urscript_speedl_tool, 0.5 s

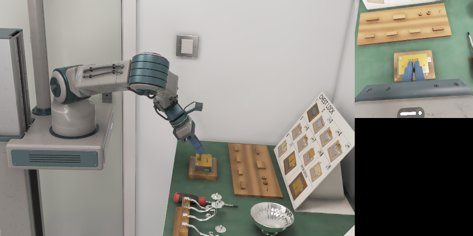R 113 691 1355, 59 81 -5, -7 0 -100, 5. Base. Camera 779, 2 39 92, 100 -4 0

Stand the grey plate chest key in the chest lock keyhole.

speedl(in_tool([-0.013, 0.000, 0.019, 0.00, 0.00, 0.00]), a=5)
rq_move(255)
set_base([0.000, 0.000, 0.000])
